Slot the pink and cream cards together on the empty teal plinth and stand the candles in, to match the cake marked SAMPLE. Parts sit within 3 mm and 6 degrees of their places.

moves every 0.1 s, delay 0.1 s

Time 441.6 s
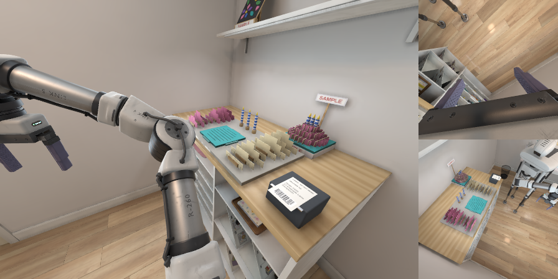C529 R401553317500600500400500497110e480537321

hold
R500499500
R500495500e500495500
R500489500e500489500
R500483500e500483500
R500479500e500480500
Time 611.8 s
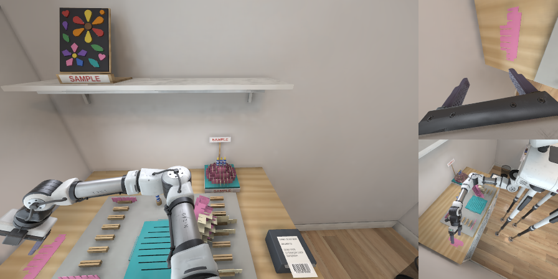C529 R351620303435572475572569513088e476583332

R517467476501492515500
R516466476502492515500
R516467476502492515500
R515469477501493514500
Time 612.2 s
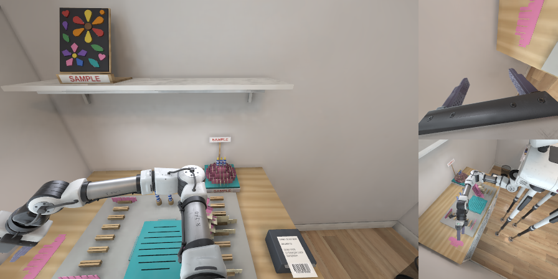C529 R358606293425558469553582523088e487584334

R514472480501494513500
R512476483501494511500
R510480485501495509500
R506488491500497505500
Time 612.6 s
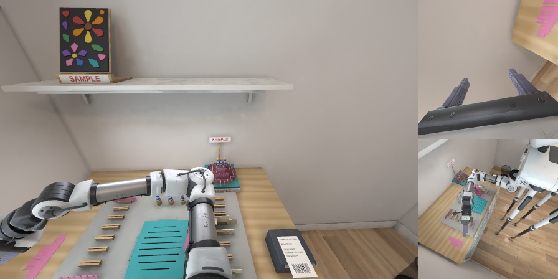C529 R363595285419545463536589529088e494587335

R502496497500499502500
R500500500
hold
hold
R500500499
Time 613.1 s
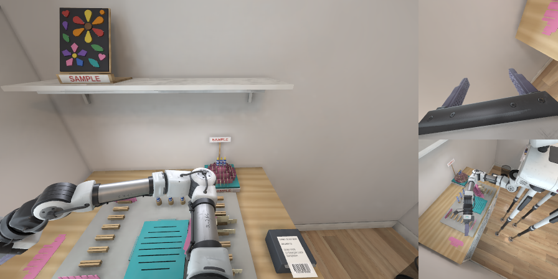C529 R364593283418542462533590529088e496588335

R500499498499499500500
R501497496498498501500
R503494495498497502500e502502500
R504492493497496503500e503500500
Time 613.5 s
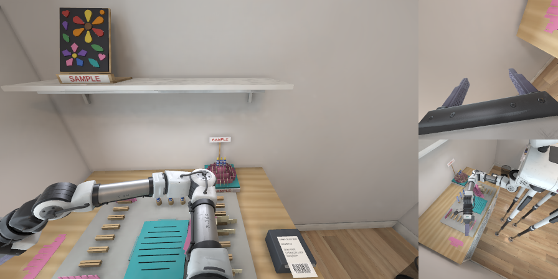C529 R365592282418541460531591528088e496589335

R504490492496495504500e503499500
R504488491495495505500e503498500
R505484491495495505500e506498501
R506481491494494506500e504500500
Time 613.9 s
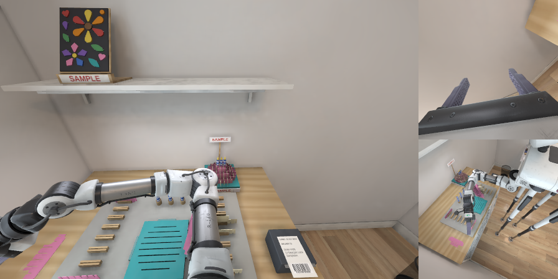C529 R366588279419533452524594525088e497588335

R507478491493495508500e506500500
R506476493492496509500e506500500
R506474495491496509500e506500500
R505471499490498510500e507501500
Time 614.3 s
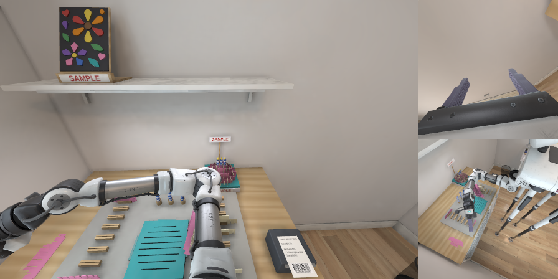C529 R369578275420519444512598517088e500587335

R505470502490500510500e508501500
R504469506490501510500e508499500
R503469511490503510500e509498500
R502471516489506510500e511499500
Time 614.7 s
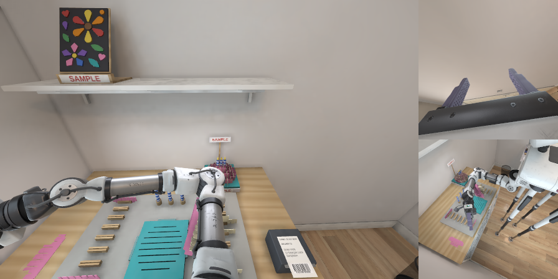C529 R371566277418499442497600503088e503587335

R501473520489508509500e511500500
R500476525490510507500e511500500
R499480529491512505500e509500499
R499485532491513503500e510499500
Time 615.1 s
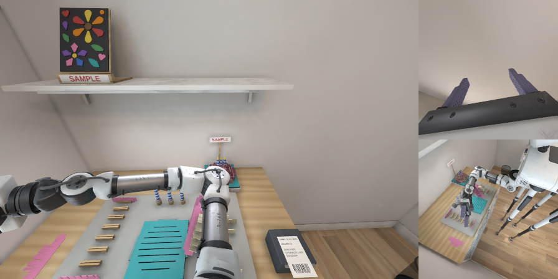C529 R372555286413482454485598489088e507586335

R499491534492514500500
R498500535493514497500
R499504534494514495500
R499512533494513492500
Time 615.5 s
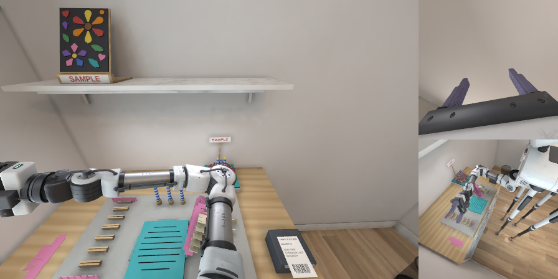C529 R371552300406479475483597482088e511585335

R500519531495512489500e512487499
R502525528495511487500e508513499
R504530523496509485500e507516499
R506534518496506483500e508505498
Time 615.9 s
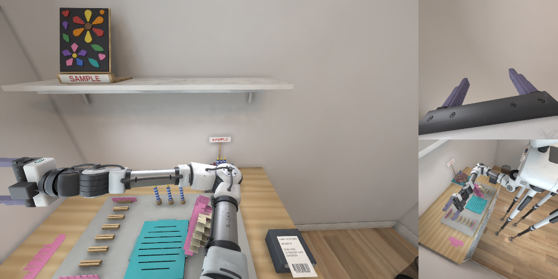C529 R371560312401493492495597476088e516582335

R508533514497504482500e510494499
R510536510496502482500e509496498
R512538510495501481500e509496499
R515536511493501481500e509491498
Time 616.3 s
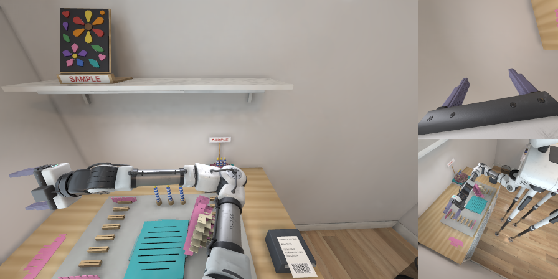C529 R375576318402517497517594471088e519585334

R518538510492501480500e509492499
R519532508492500481500
R520531503492499482500
R521526499492498484500
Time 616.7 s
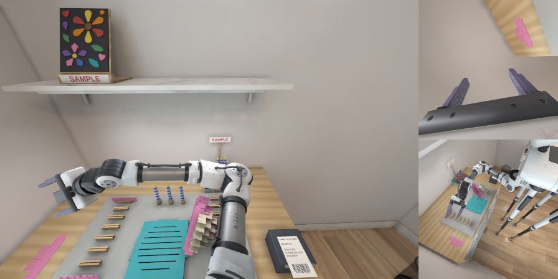C529 R382590322410543494541582460088e523581333

R520522497492497486500
R519518496492496488500
R517514494493496490500e506493498
R516511493494496491500e506489498
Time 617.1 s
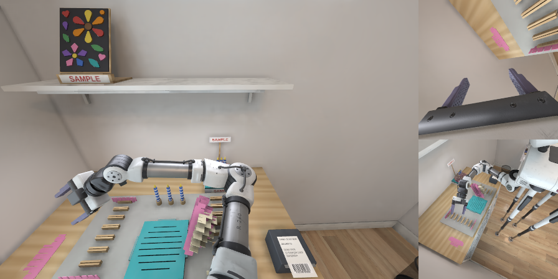C529 R391598321420558485558568454088e526580332

R513508494495497492500e504493499
R511505495496497494500e502497499
R508504496496497496500e502498500
R506503498
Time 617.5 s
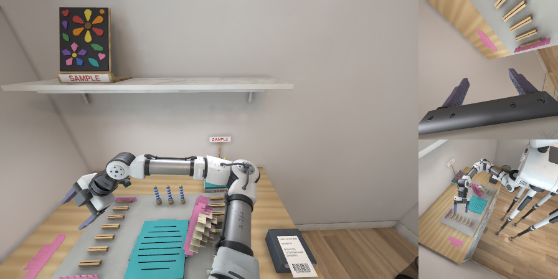C529 R396601318427564477566558453088e528576332

R503501499499499499500
hold
hold
hold
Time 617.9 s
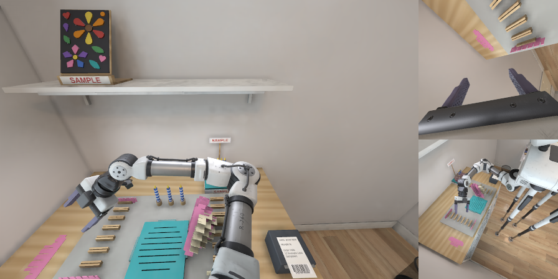C529 R397603318428565475568556453088e529578331

R510499502497502499460
R522498505494503498460
R531497509492504498460e527507489
R535497510490504498500e530507488
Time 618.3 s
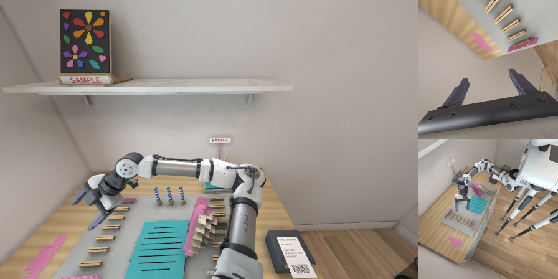C529 R403603319429565473567553448088e532580330

R539497510489505497460
R542497511488506496460
R545497513487506496460e532511481
R547496513487506496461e532510479
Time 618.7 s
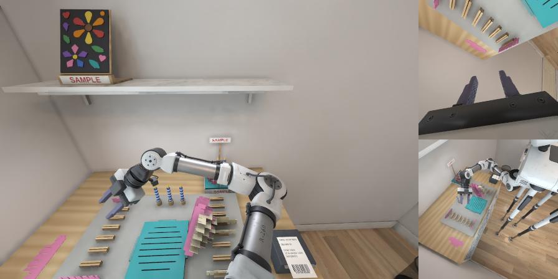C529 R420601324429563469564540435048e546583324

R549496513487506496500e532509477
R549497513486506496500e531507476
R549496514486506496500e527505477
R548496514486506496500e525504477
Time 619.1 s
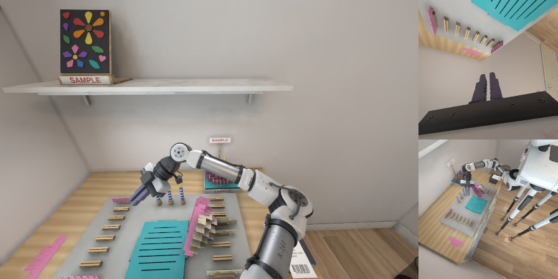C529 R440600329429560463559523423008e559587314

R546496513487506497500e522504478
R543496513488506497500e519501480
R540497512489505496500e515500483
R537497511490505496500e512500485
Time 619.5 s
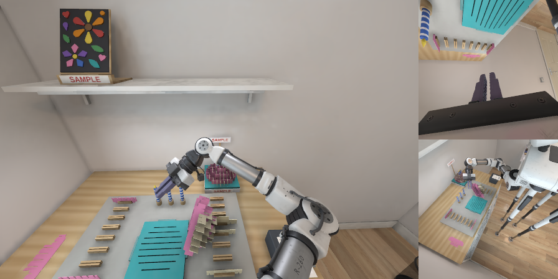C529 R459598335428556459552506415008e569588305

R532498509491504497500e510498488
R527499508492503498500e508499490
R521499508492503498500e505497494
R517499508492504498500
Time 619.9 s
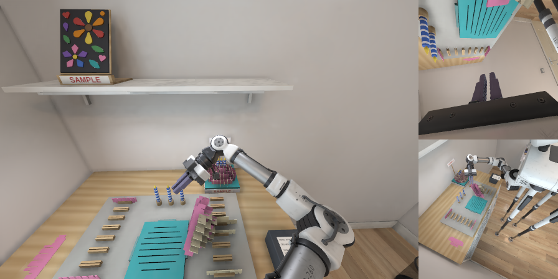C529 R472598338427553456548493412008e573589300

R517502508490505497500
R518502510489505497500
R521502511487506496500
R523502512487507496500e501504498
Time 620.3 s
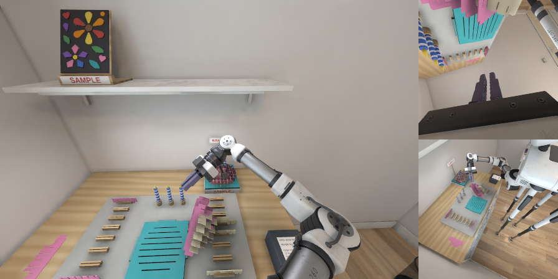C529 R480598342426549454541478411008e575588298

R525502513486507496500e501510497
R526502513485507496500
R526502514485507496500
R526502514485507496500
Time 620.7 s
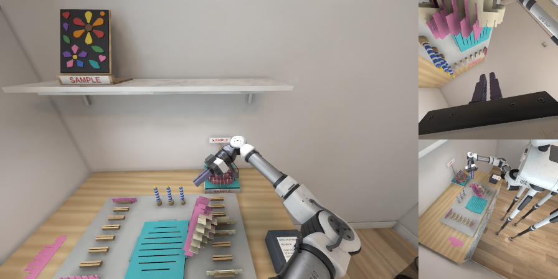C529 R490599347424543452530457415008e575590297

R525502513485507496500e501493500
R524502513486507496500
R522502512487506496500
R520502511488506496500
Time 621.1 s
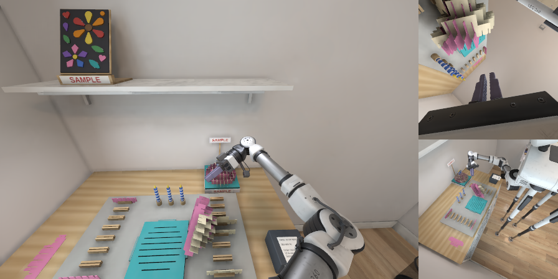C529 R501599353421537451519439423008e576588296

R518502510489505497500
R515501508491504498500
R508501504
R502500502499501499500
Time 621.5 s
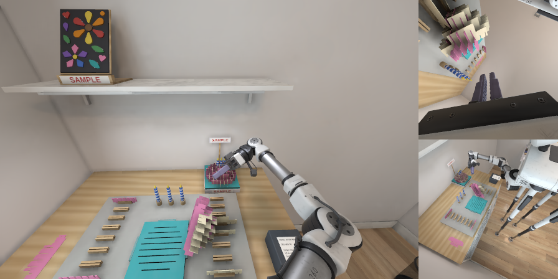C529 R508600356419533452511428432008e575588297

R500500500
Re501496499
hold
hold
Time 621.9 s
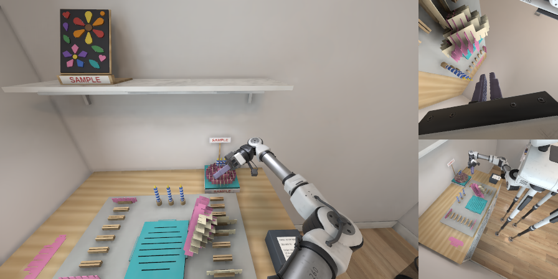C529 R508600356419533452511428432008e575587297

R499508500
R499517500
R499524501
R498527501499500501500e498512500
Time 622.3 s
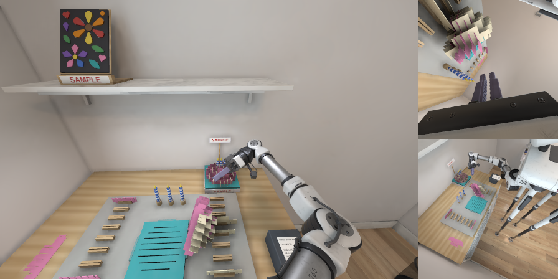C529 R508604356419533452511428432008e575589297

R498530501
R498531500
R498531500
R498529501e497513499
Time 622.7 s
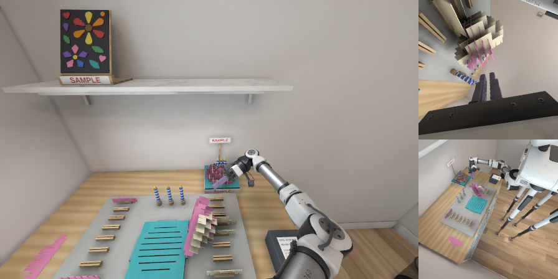C529 R507617357419532451511427432008e574595297

R499525501500500500500e497510500
R499520500e498508499
R499512500500500501500e499504499
Re499503500
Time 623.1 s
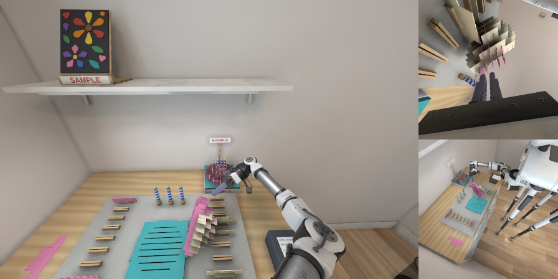C529 R507627357419532452512427433008e573600297

hold
hold
R497501498500500499500
R493503495
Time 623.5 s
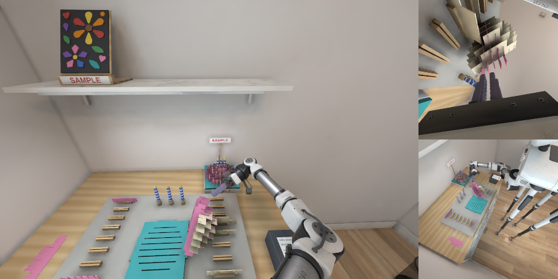C529 R506627357418531452512427433008e573601297

R490504494
R491503494
R495502496
R498501499
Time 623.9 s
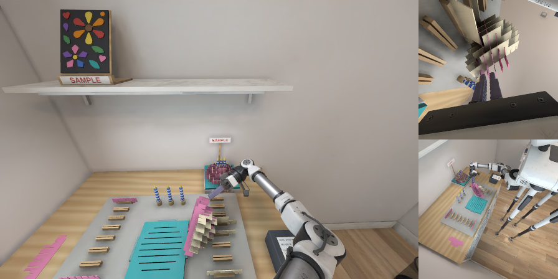C529 R503629355419532452512427433008e573603296

hold
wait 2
R498500499
R496501498
R495502497
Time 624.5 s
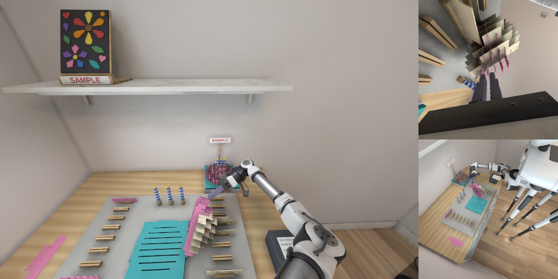C529 R502629355418532452511427433008e573603296

R495502496
R495502496e501498500
R496502497
R495502497500500499500
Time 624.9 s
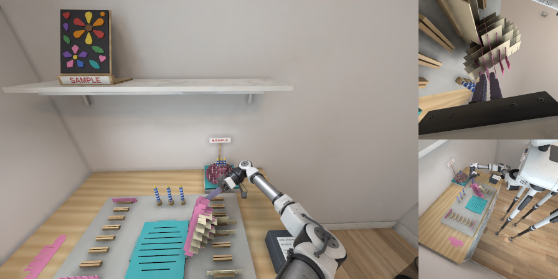C529 R500630353418532452512427433008e573603295

R495502497
R495502497
R496502498
R497502498
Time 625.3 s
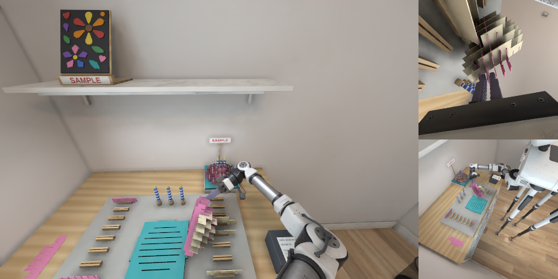C529 R498631352419533452511427433008e574603295

R498501499
hold
hold
R500500500500500500491
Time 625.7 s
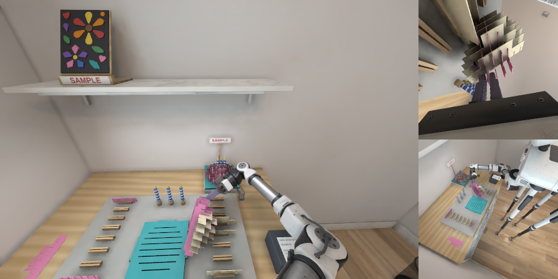C529 R497631351419533452511427433008e574604295

hold
hold
hold
hold
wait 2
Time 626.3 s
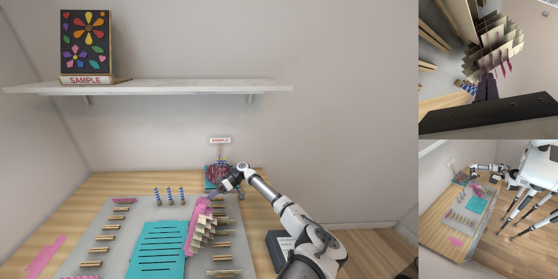C529 R497631351419532452511427433001e574604295

hold
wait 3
R500499500
R499498500
R499497500
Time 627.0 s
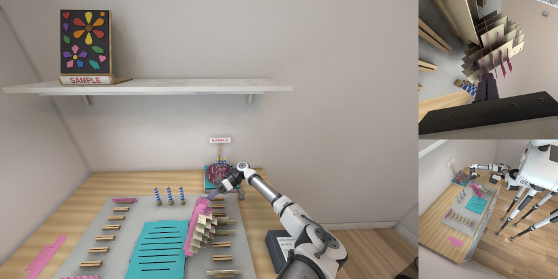C529 R497631351419532452511427433001e574604295

R499497500
R499496499
R498496499
R498495499
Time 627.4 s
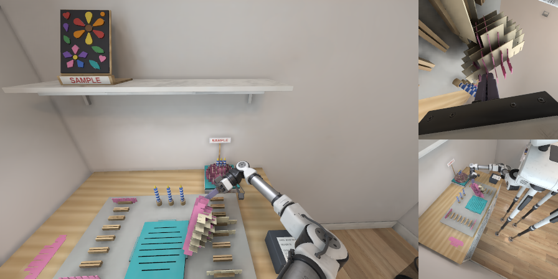C529 R497629351419533452511427432001e574604295

R498494500
R498494500
R498494499
R498494499
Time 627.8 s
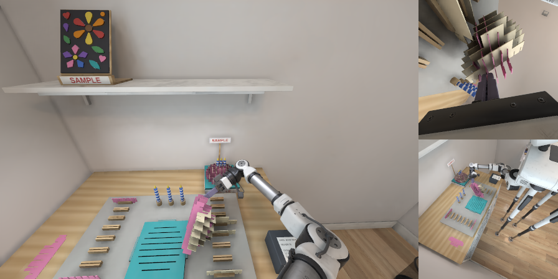C529 R496627351419533452511427432001e574603295

R498494499
R498494499
R498495499
R498495500499500501500e500496502
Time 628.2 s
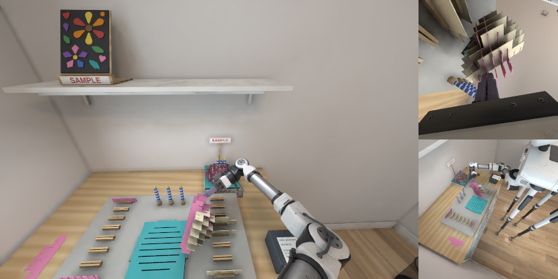C529 R495625351419533452511427432001e574602295

R498494500
R498494500
R498494499
R498495499
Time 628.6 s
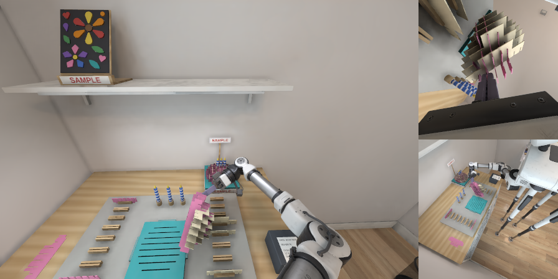C529 R494623351419532451511427433001e574601295

R498495499
R498496500
R499497500e499503500
Re499504500
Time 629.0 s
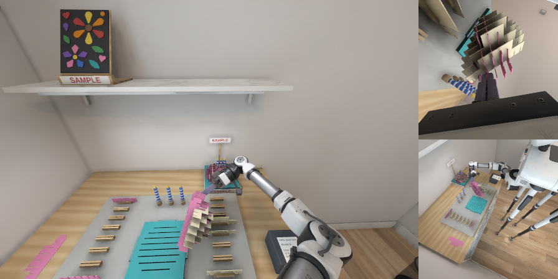C529 R493621350419532451511427433001e574600295

hold
hold
hold
R498499500500499499500
R496498499500497498500
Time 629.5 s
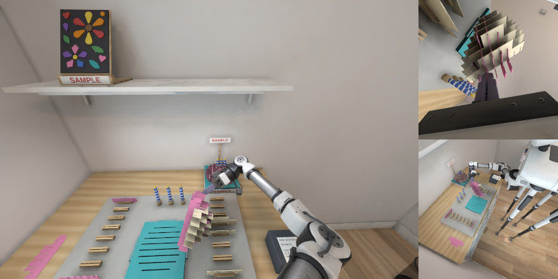C529 R493621350419532451511427433001e574601295

R491496499500495497500
R488495499501493497500
R484494499501491496500
R481493499501489494500
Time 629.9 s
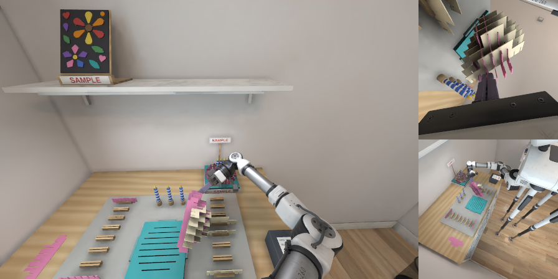C529 R489619350424536445514427433001e572599299

R478493498501488493500
R478493497502488494500
R480494496502488494500e481483521
R481495496502488493500
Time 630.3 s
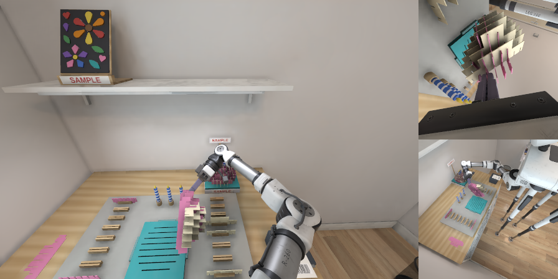C529 R480616349438543434519427434001e564594309

R481497495503488492500
R482499494503488493500
R483499493504489493500
R484500492504489492500e481484516
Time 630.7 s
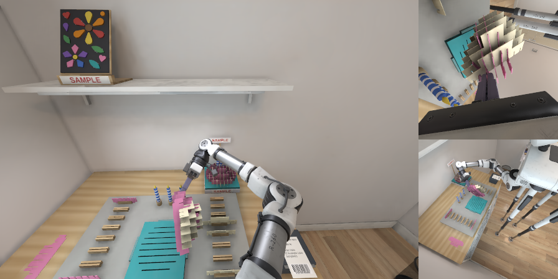C529 R473615347456552427522428435001e555587318

R484500491505489492500
R484500491506489492500
R485500491506489492500
R485500490506489492500
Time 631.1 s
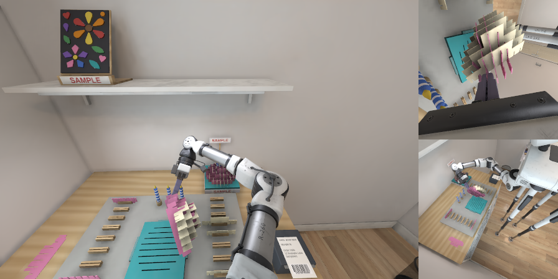C529 R466615343474562426524430433001e547581323

R485500490507490492500
R485500490508490492500e479482509
R486500490508491492500e481482507
R485500490509492492500e481482506
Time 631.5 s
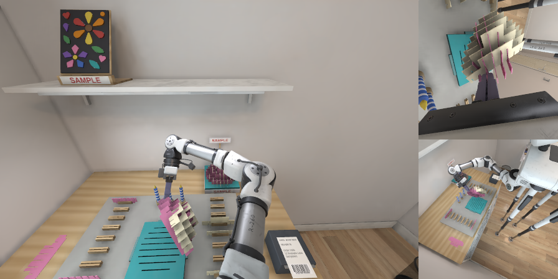C529 R459615339493572431527435429001e538575328

R486501489510492492500
R486501489510493492500
R486502490510494491500
R486502490511495491500
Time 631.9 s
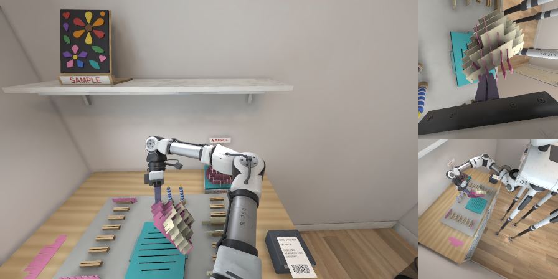C529 R453616335509581442527442423001e531568330

R486503491512497492500
R486504491512499492500e481482501
R487505493511501491500e479483501
R488505494511503492500e481484500
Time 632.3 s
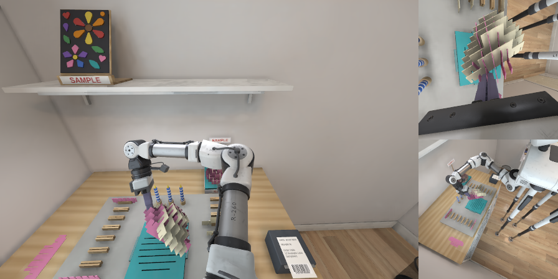C529 R447617331521588457524452415001e522561331

R489504495509503493500
R492503497507502494500
R494503498505501496500
R497502499503501498500
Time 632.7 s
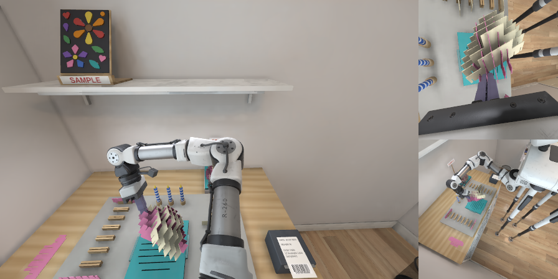C529 R443619329528590467516461409001e515556331

R498501499
hold
hold
hold
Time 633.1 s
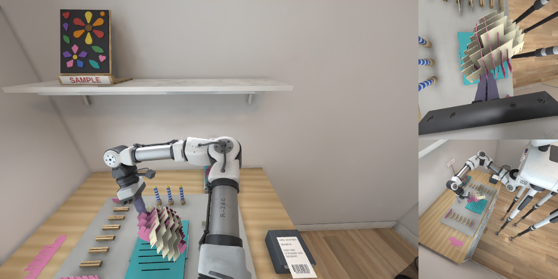C529 R443620329529590468515463409001e513556331

R501499500500500499500
hold
hold
hold
